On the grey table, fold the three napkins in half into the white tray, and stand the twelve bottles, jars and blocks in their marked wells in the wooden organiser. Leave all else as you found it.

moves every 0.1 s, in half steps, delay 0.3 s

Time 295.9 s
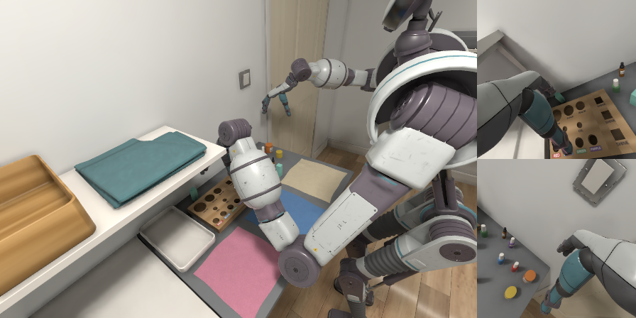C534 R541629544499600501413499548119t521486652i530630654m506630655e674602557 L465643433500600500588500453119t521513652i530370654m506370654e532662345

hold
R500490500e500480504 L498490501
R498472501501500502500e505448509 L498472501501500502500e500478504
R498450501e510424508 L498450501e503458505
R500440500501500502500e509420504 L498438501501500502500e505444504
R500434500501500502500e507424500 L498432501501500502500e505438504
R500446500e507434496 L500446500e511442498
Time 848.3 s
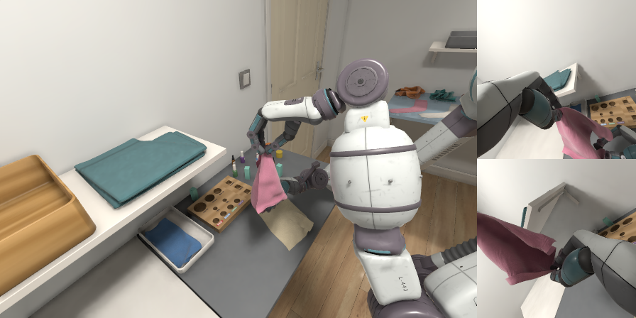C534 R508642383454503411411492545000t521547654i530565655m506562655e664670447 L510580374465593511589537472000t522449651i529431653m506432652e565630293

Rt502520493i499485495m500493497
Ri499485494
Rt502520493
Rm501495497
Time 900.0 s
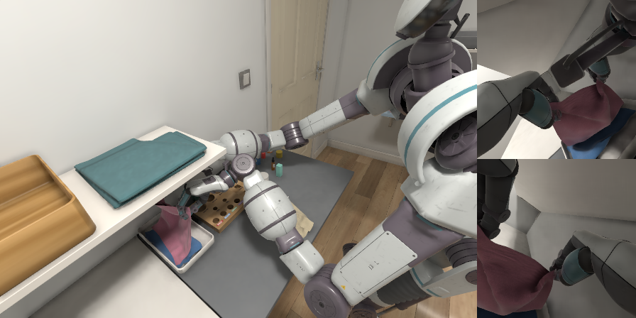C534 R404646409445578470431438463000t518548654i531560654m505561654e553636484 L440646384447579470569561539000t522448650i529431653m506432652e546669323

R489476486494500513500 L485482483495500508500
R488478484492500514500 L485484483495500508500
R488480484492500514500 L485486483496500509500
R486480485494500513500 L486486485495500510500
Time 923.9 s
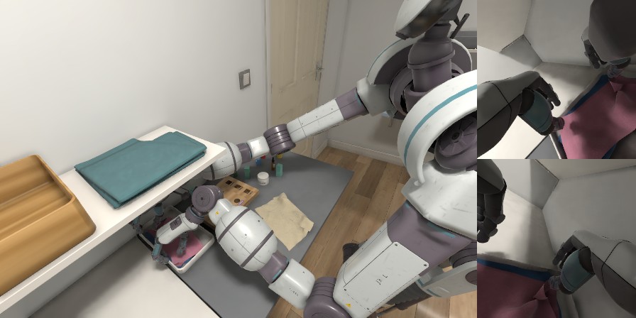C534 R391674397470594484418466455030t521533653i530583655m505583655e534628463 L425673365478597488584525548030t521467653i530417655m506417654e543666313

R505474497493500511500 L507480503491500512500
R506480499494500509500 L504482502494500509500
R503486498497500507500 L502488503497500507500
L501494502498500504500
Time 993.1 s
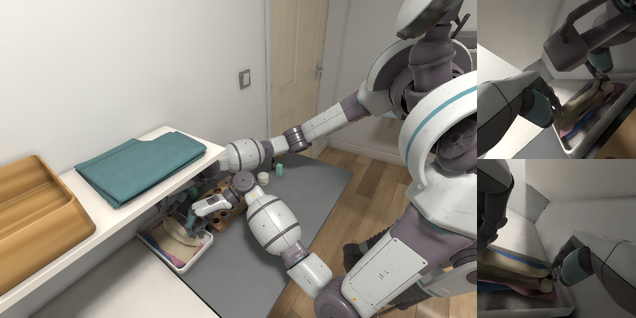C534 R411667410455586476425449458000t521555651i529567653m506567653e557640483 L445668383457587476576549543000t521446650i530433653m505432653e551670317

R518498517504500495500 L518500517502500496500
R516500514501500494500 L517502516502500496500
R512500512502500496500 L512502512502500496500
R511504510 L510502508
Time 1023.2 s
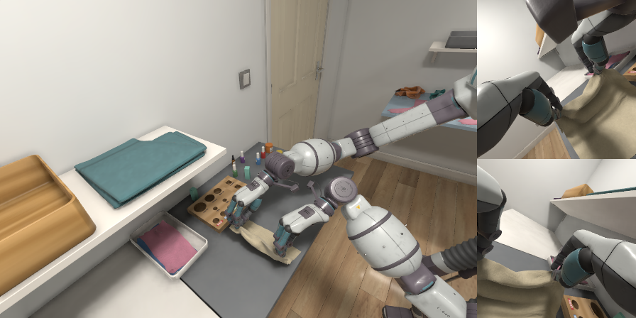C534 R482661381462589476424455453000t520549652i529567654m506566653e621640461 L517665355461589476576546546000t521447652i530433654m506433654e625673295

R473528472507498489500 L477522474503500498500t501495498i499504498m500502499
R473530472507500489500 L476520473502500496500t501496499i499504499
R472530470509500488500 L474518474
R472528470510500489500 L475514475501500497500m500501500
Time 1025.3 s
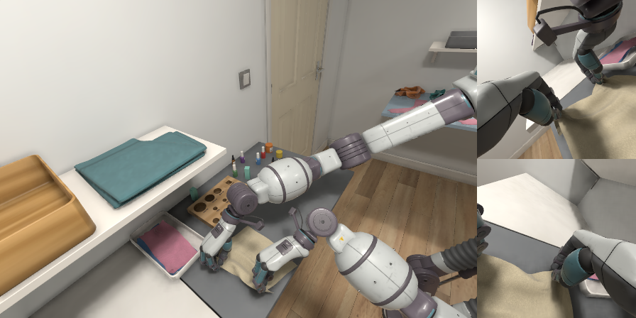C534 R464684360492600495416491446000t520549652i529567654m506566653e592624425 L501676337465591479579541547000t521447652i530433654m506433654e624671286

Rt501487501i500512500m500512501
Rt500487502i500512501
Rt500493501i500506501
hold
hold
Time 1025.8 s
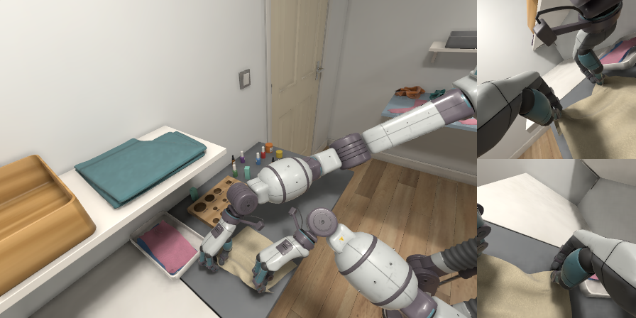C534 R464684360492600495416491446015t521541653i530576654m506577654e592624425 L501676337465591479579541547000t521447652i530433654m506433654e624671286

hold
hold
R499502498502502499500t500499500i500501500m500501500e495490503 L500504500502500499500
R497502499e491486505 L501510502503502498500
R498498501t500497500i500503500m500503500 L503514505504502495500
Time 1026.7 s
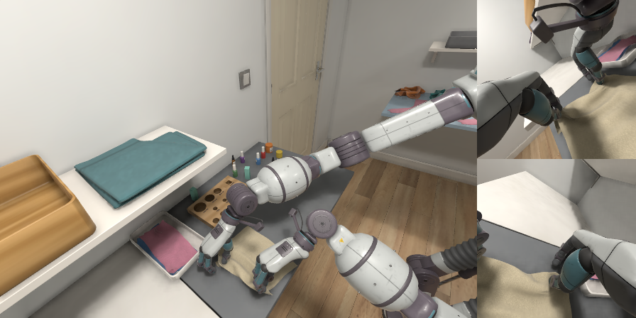C534 R464684360493600496416492447027t521534653i530582655m506582654e591622426 L502679338468593482580536547000t521447652i530433654m506433654e624672287

R505484509t500499500i500501500m500501500 L509510511508500486500
R508484516498498501500t500496500i500504500m500504500 L509508511508500486500
R509484518t500499500i500501500m500501500 L509508511506500487500
R512486523t500496500i500504500m500504500 L508508509507500489500
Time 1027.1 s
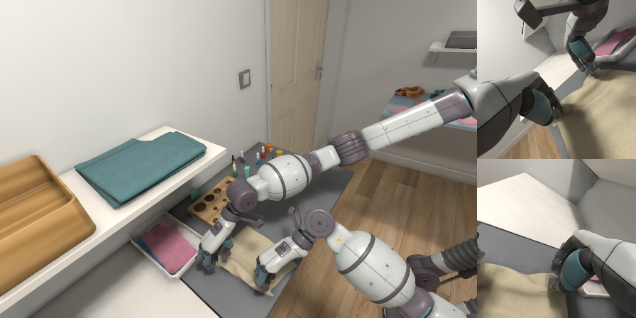C534 R464680361493600496416492447033t521531653i530585655m506585654e591622429 L504681341478597488583525549000t521447652i530434654m506433654e624672291

R512488523500498500500t501499500i500501500m500501500 L507508507507500489500
R512490523t501496500i500504500m500504500 L506508506510500489500
R512492523500498500500t500499500i500501500m500501500 L505508504511500491500
R511494521t500496500i500504500m500504500 L504506502509500492500
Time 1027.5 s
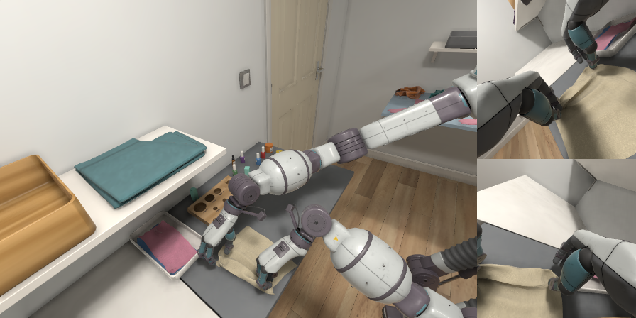C534 R467677365492600495417490446039t521529653i530588655m506588654e593623434 L507683343487599493585515550000t521447653i530434654m506433654e624673294

R509496518500498500500t500499500i500501500m500501500 L504504502510500494500e499498498
R507498515t500495500i500504500m500504500 L501504502509500495500e495496489
R505500511t500495500i500504500m500504500 L501504497505500497500e491496482
Le494498487
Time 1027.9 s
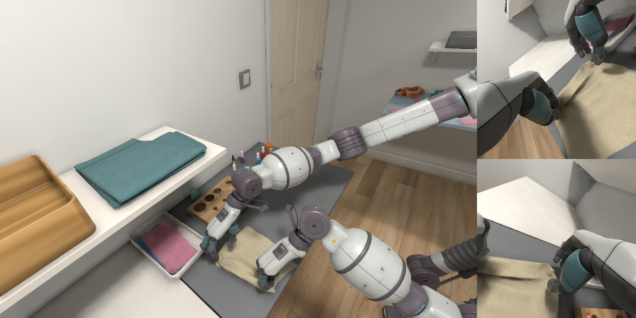C534 R469675370491600495417490445045t521526653i530591655m506591655e595624439 L508685345492600501586506551000t521448653i530434654m506433654e624673295

L500500500
hold
hold
L495500496
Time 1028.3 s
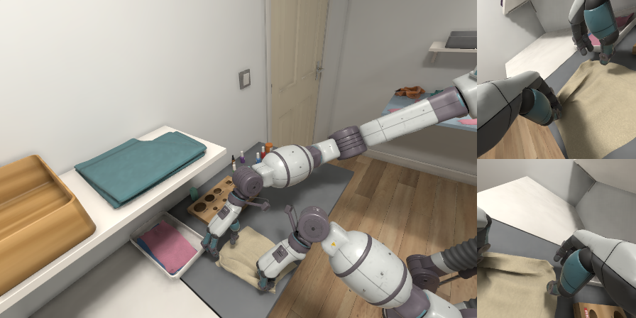C534 R469675371492600495418490444053t521521653i530595655m506595655e596624441 L508685344494600503586504551000t521448653i530434654m506433654e623672293

L490498492
L484498486
L481498484498498501500
L477498481498498504500
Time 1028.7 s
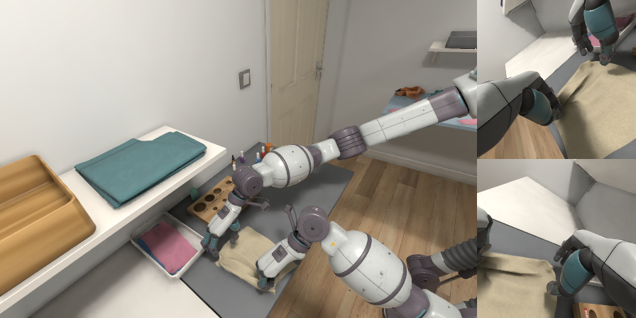C534 R469675371492600495418490444054t521521653i530595655m506595655e596624441 L507685344494600503586504551000t521448653i530434654m506433654e622672293

L477498481
L476500480499498503500
L476500480498498501500
L476502480
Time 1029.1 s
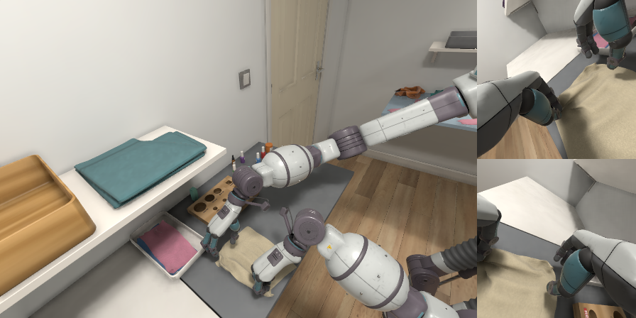C534 R469675371492600495418490444054t521521653i530595655m506595655e596624441 L503684340492600502585506552000t521448653i530434654m506433654e620671292

L476502480
L476502480501498502500
L477502481e486492490
L478502483
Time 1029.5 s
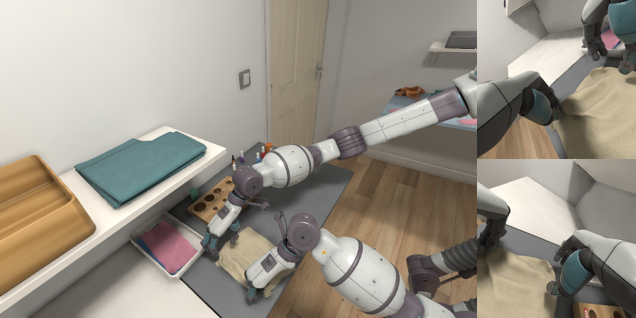C534 R469675371492600495418490444054t521521653i530595655m506595655e596624441 L497685336492600501585506552000t521448653i530434654m506433654e617670290

L481502484
L485504488
L489500490500498500500
hold
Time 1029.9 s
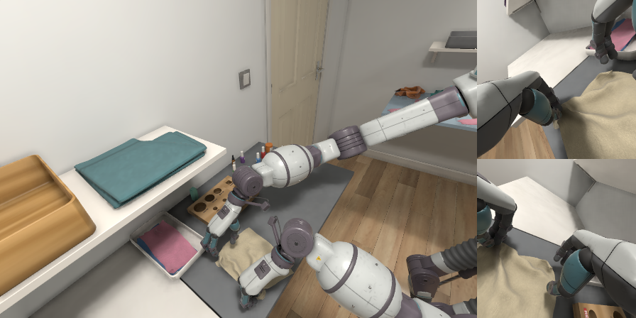C534 R469675371492600495418490444054t521521653i530595655m506595655e596624441 L493685332492600501585506553000t521448653i530434654m506433654e615668289

L497500499
hold
L500500500
hold
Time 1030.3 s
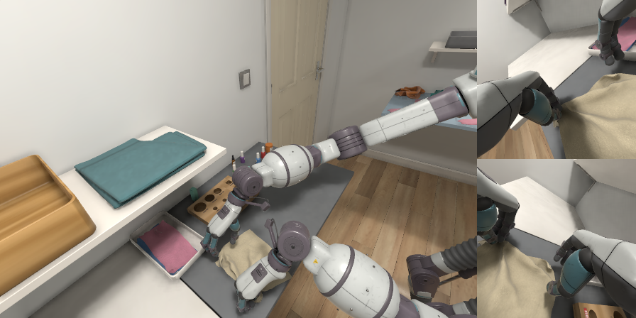C534 R469675371492600495418490444054t521521653i530595655m506595655e596624441 L491685331492600501584506554000t521448653i530434654m506433654e614668289

hold
L500502500
hold
L500504500
hold
L500504500
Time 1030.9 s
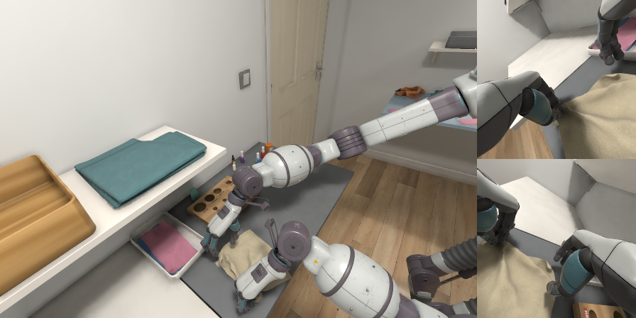C534 R469675371492600495418490444054t521521653i530595655m506595655e596624441 L491685331492600501584506554000t521448653i530434654m506433654e614668289

hold
L500504500
hold
hold
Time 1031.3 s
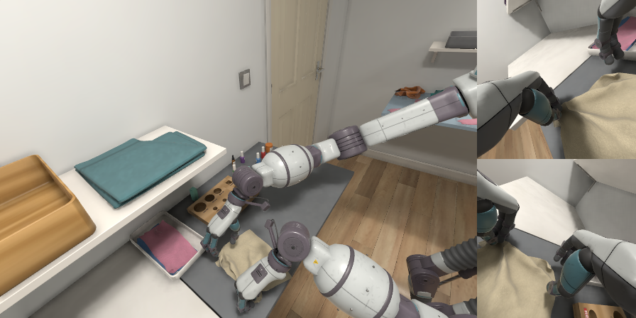C534 R469675371492600495418490444054t521521653i530595655m506595655e596624441 L491686331492600501584506554000t521448653i530434654m506433654e614668289

Lt501494498i500504499
Lt502492497i500506498
Lt502491497i500507498m500503499
Lt502492497i499505498
L497502499t501495498i499503499m500502499
L496502498t501498499i500501499m500500499
L493502497t501502500i500499500m500499500
L492502495t501507501i500494501m500495501
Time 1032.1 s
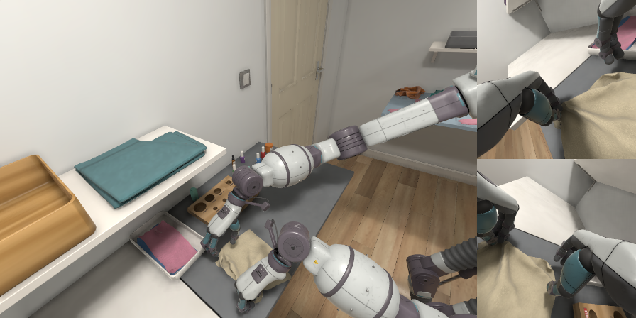C534 R469675371492600495418490444054t521521653i530595655m506595655e596624441 L491686331492600501584506554000t521448652i530435654m506433654e614668289

L492500495t501505501i500496501m500497501
L492502495t501508501i500492501m500494501
L492502495t501505500i500497500m500499500
L492502495t501508500i500496500m500496500
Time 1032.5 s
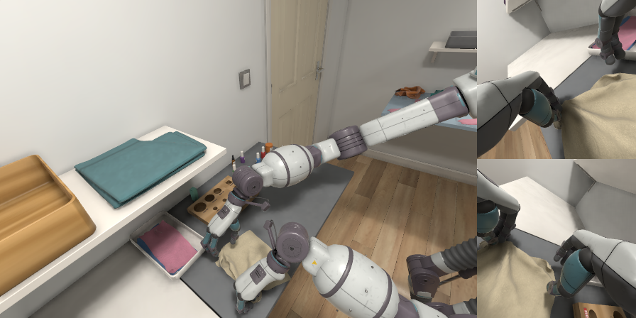C534 R469675371492600495418490444054t521521653i530595655m506595655e596624441 L490686330492600501584506554000t521452653i530432654m506430654e613668289

L492502495t501505500i500499500m500499500
L492502495t501507500i500496500m500496500
L493504497i500498500m500498500
L493504497t501507500i500495500m500495500
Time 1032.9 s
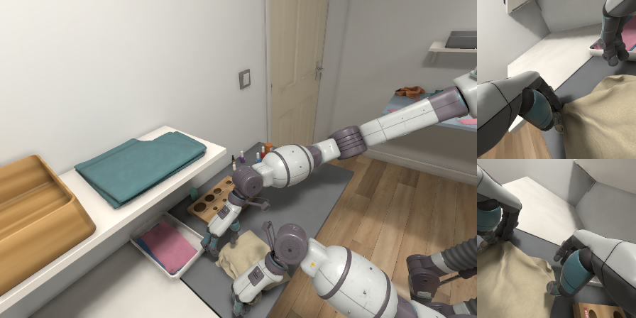C534 R469675371492600495418490444054t521521653i530595655m506595655e596624441 L489686329492600501584506554012t521459653i530426655m506426655e612667288

L493504497t501504501i500497500m500497500
L492504495t501506500i500495500m500495500
L493504497t501509500i500493500m500493500
L494504499t501511500i500490500m500490500
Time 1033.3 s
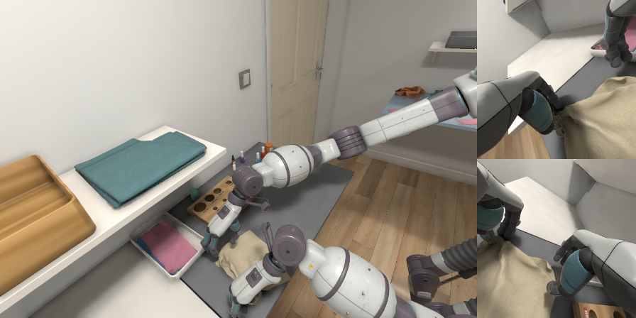C534 R469675371492600495418490444054t521521653i530595655m506595655e596624441 L487686328492600501584506554023t521466653i530422655m506422655e612667288

Lt501511500i500491500m500492500
Lt501510500i500495500m500495500
hold
hold
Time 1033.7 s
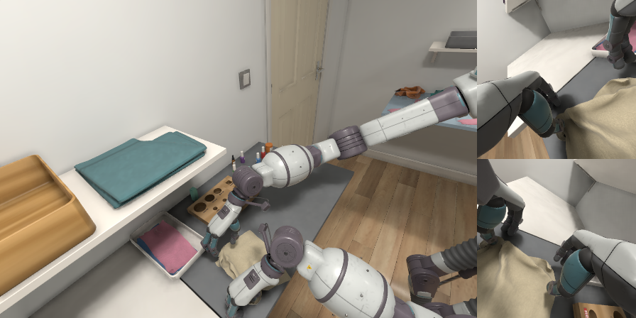C534 R469675371492600495418490444054t521521653i530595655m506595655e596624441 L486686327492600501584506554037t521472653i530415655m506415655e611667288

Lt500503501
Lt499501501
Lt499500501
R500502500499498498500t500501500i500498500m500498500 L501500502498502501500t499499501
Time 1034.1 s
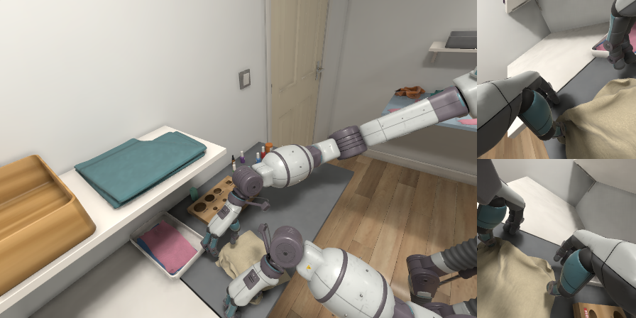C534 R469675371492600495418490444054t521521653i530595655m506595655e596624441 L486686327492600502584506554049t522479653i530410655m506410655e611667288

R501504502499494498500 L501490502
R502506503498492497500t500503500i500497500m500497500 L502482503500504500500t499498500
R503508505497490492500m500499500 L503476505500508500500t499497500
R504510507497488492500t500508499i500495499m500498499 L508478509502510499500t500497500
R505510504499488494500t500501500i500499500m500499500 L516486518502512499500
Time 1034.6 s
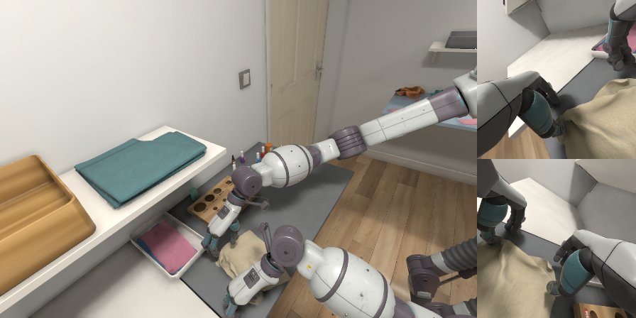C534 R470676372493600494419491442050t521522653i530593655m506593655e595624440 L486684328492600501585506553048t522478654i530410655m506410655e611666288

R504512502499490494500 L522494529502512499500
R504510502499490494500 L527498535503514498500
R502512503500490496500 L528500537503514498500
R501514506501492497500 L525506534502514499500
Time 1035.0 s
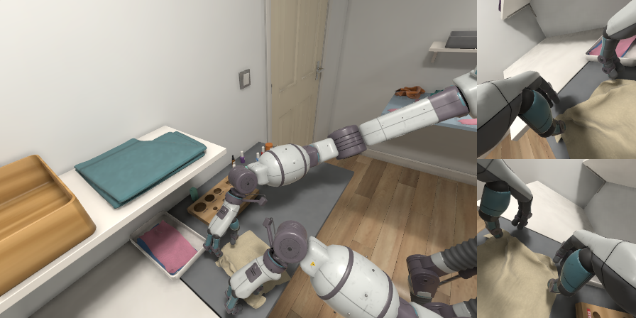C534 R471678372499600492424494435045t521526653i530591655m506592654e594622438 L489681331492600503589506545045t521475654i530410655m506410655e612667287

R502514503501494497500 L522510529502514499500
R501510502501496497500 L514512519502510499500
R500506500502496499500 L509510511502506499500
hold
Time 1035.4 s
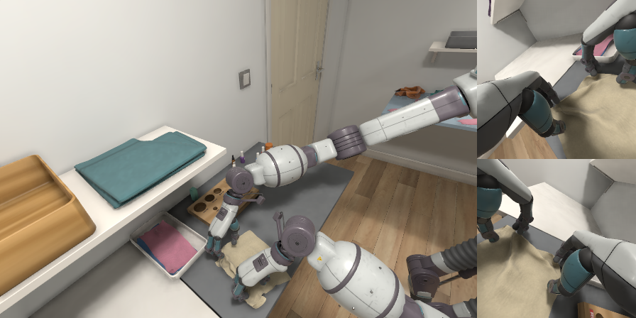C534 R472681373502600492428496431046t521525653i530591655m506592654e593621436 L495681339494600505593504536045t521475654i530410655m506410655e615668287

L501502502
hold
hold
R508502505 L507500503
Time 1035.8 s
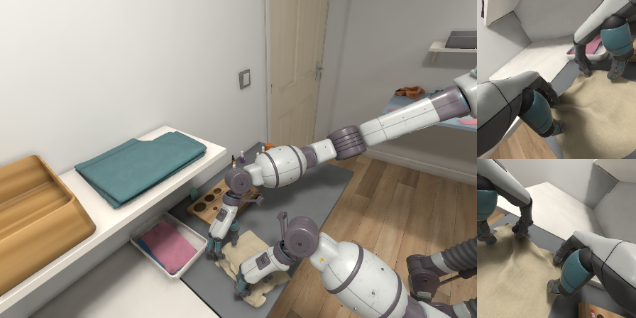C534 R472682373503600493429497429046t521525653i530591655m506592654e592621435 L496683340494600506594503534045t521475654i530410655m506410655e616668286

R516502511500502500500 L516500507e502502496
R525500518e519510538 L523498511499498498500e509504499
R529498520499502498500 L529498513e512506504
R530496522 L530498514500498500500e516506507
R533504519499502498500 L532502513499496498500
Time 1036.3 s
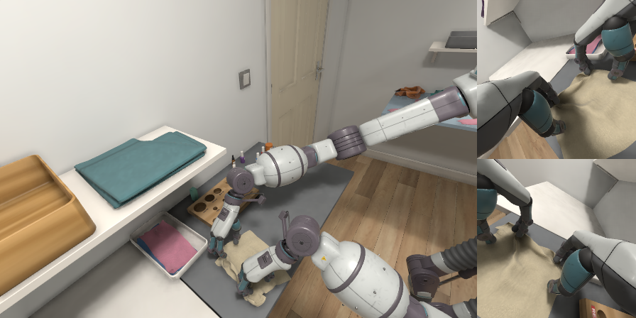C534 R475682375503600493429497430046t521525653i530591655m506592654e595623440 L499683341495600505594503534045t521475654i530410655m506410655e617669286

R529500517 L529500513
R528502518 L527502514
R525508518499502498500 L525508510502498499500
R524516516499504498500 L522514510502496499500
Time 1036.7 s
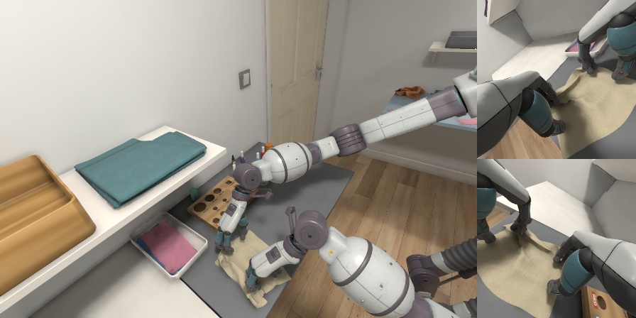C534 R481682380503600493428497431046t521525653i530591655m506592654e600626448 L505682344495600505593503536045t521475654i530410655m506410655e620670288

R519520512 L519516507
R511514507502502499500 L512512504
R504506502 L504506502500498500500
R502504499500500500500
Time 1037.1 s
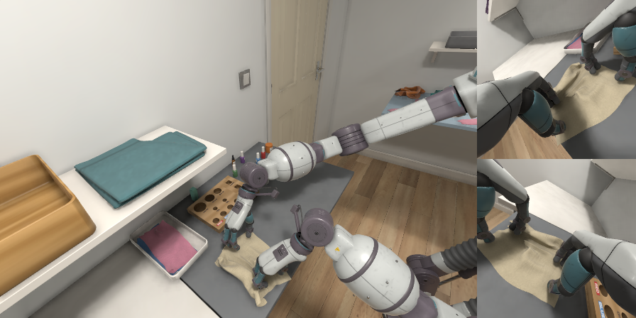C534 R486685383503600492426497432046t521525653i530591655m506592654e604629453 L510685346495600506593502538045t521475654i530410655m506410655e624672289

hold
hold
hold
hold
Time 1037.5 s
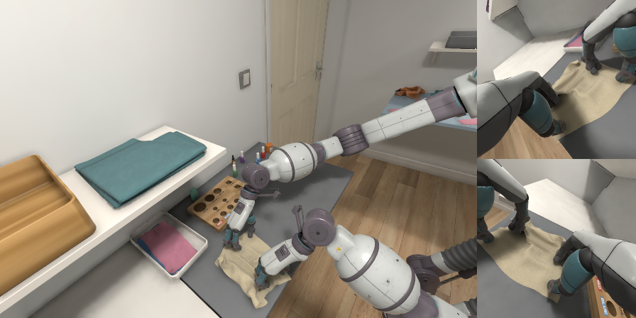C534 R486685383503600493426497433046t521525653i530591655m506592654e605629453 L510686347495600506592502538045t521475654i530410655m506410655e625672289

L500502500
hold
R500502500 L500504500
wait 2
L500504500t500499500
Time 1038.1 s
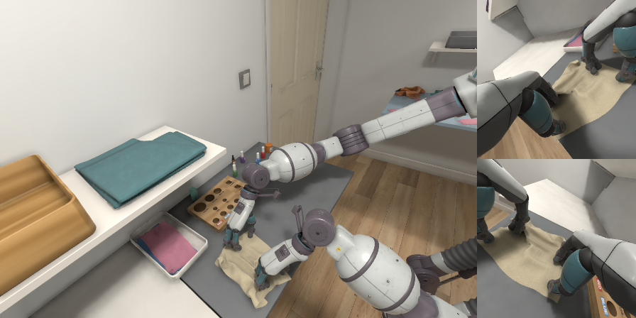C534 R486685383503600493426497433046t521525653i530591655m506592654e605629453 L510686347495600506592502538045t521475654i530410655m506410655e625672289

Lt500499499
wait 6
Lt499499500
hold
R500502500
hold
hold
hold
hold
R501500502 L501502502t499499501m499500500
R503500508 L504502507
R506502513t501499500 L511504514
R510502520 L516504523
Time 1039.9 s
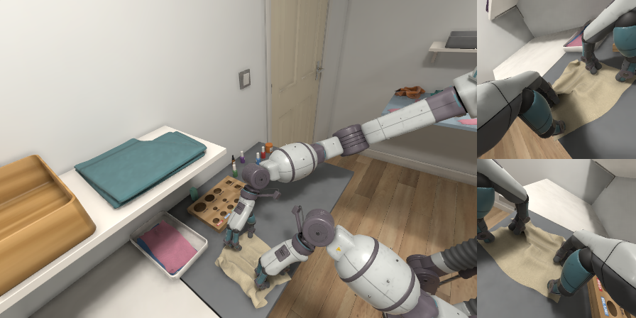C534 R487686383503600493426498432046t521525653i530591655m506592654e605629453 L510686347495600506592502538044t521474653i530410655m506410655e625672289

R512502523 L520502528t502503500m501500500
R511502526 L519502531t502504500
R513502525t499498500 L519502531t502504500
R513502525 L519500531
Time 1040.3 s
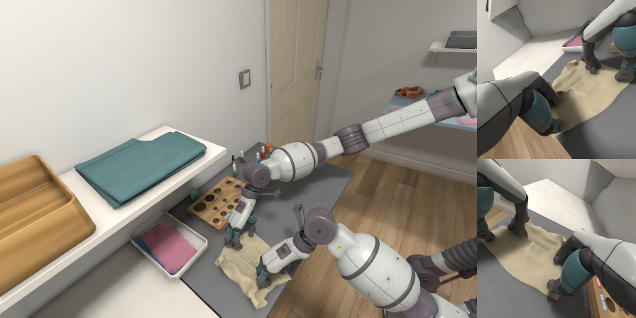C534 R488686386503600493426497433045t522526653i530591655m506592654e607630456 L513686350495600506592502539040t520470653i530410655m505410655e626673292

R513502525 L521502530
R513502525m500499500 L520502528
R513502525t499498501 L518502529
R511502526 L518502529
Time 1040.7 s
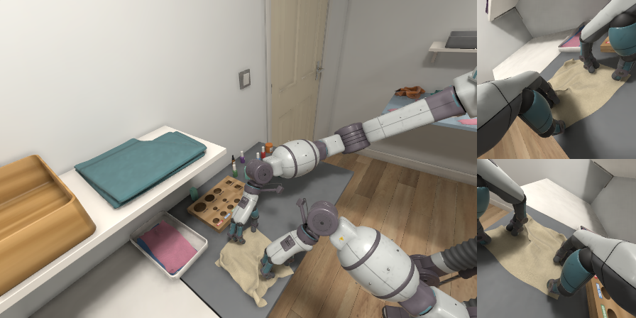C534 R490686391503600493426497433045t522526653i530591655m506592654e609631459 L516686355495600506592502538045t522475653i530410655m506409655e628674295

R511502526t498497501 L518502529m500501500
R511504526 L518502529
R513504525t498496500 L519502531m500502500
R513502525 L519502531t499500500
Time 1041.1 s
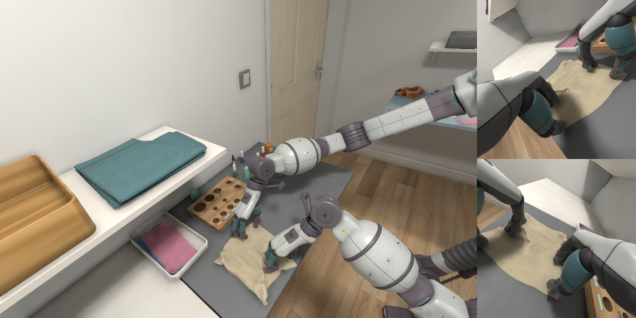C534 R493686396503600493426497433044t522526653i530591655m506591654e613631464 L521686362495600505592502539045t522475653i530410655m506409655e630675299

R511502526t498495500 L520502528
R511502526 L518502529
R513502525 L518502529
R512502523 L518502529m500502499
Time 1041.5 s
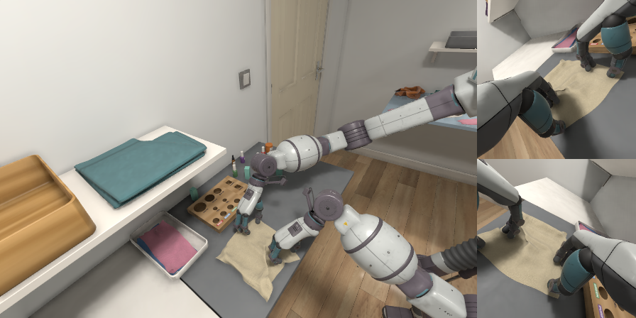C534 R496686401503600493426498433045t521525653i530591655m506591654e616631468 L524686368495600505592503538044t521474653i530410655m506409655e632676303

R512502523 L517502527
R509502518 L514500522t501501500
R506502513t500497500 L509500515m500499500
Lm500499501
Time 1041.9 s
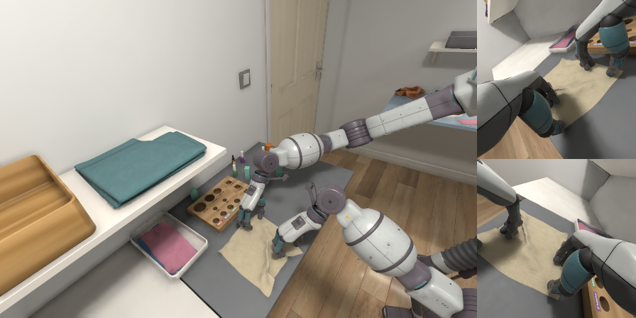C534 R498686406503600493426497433046t521524653i530591655m506591654e619632471 L528686374495600505592502538043t521473653i530410655m506410654e634676307

hold
hold
R497496499 L498492497i500499500m500499500
R495488496t500497500i500501500m500502500 L495486496498498501500t500501500i500498500m500497500
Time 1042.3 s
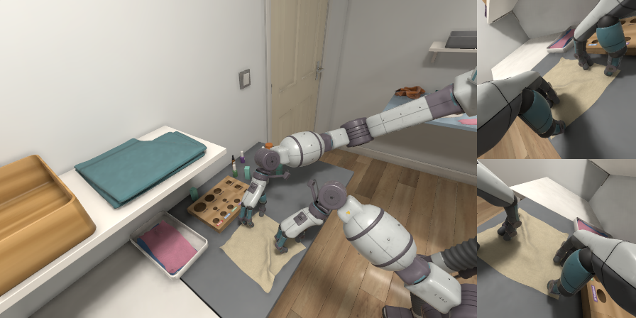C534 R500686409503600493426497433046t521524653i530591655m506591654e620632472 L530686377495600506592502538044t522474653i530410655m506410654e634676309

R490486492t500499500 L489486490498496501500t500502500
R486490485501498502500i500502500m500502500 L486490485500494500500
R483496480i500502500m500502500 L481494477t500503500i500498500m500498500
R478496476i500502500 L477496474500496500500t500501500m500499500e484496486
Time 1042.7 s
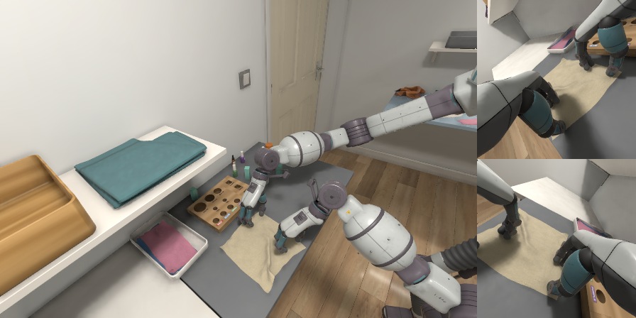C534 R499684408503600493426497433050t521521653i530591655m506592654e619631472 L529684376495600505592503539046t522475653i530409655m506408655e633676309

R476496477t500499500i500502500m500502500 L475498471500494500500t500503500i500497500m500497500e469492470
R474496476 L474498469500494500500t500501500i500499500m500499500e460488459
R474498474t500497500i500503500m500503500 L472498470500496500500t500503500i500497500m500497500e467490466
R475500475t501499500i500501500m500501500 L473500472500496500500t500501500i500499500m500499500e479492478
